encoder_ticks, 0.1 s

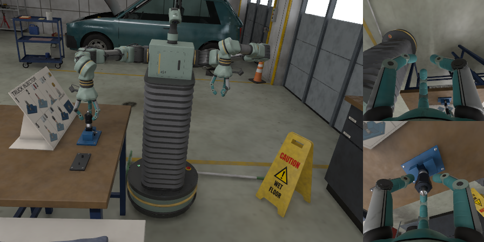R joints 96 42 -92 63 -126 116 37, 603 -371 121, 0 0 -100, -58 81 0, 45, tips 0 -30 146, 26 15 147, -26 16 146. L joints 119 54 -98 114 -110 120 46, 417 271 224, 0 0 -100, 89 45 0, 33, tips 0 24 146, 21 -12 147, -22 -13 147. Torso joints 344. Base. Camera 1850 2 711, -90 5 -42, 2 100 8
3142,2528,1006,2763,617,3365,2464,45,0,-30,146,26,15,147,-26,16,146,3397,2663,931,3348,800,3412,2570,33,0,24,146,21,-12,147,-22,-13,147,344,0,0,2048

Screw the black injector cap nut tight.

3166,2526,952,2762,668,3328,2055,46,0,-30,146,27,15,147,-27,16,146,3397,2663,931,3348,800,3412,2570,34,0,24,146,21,-13,147,-22,-13,146,344,0,0,2048
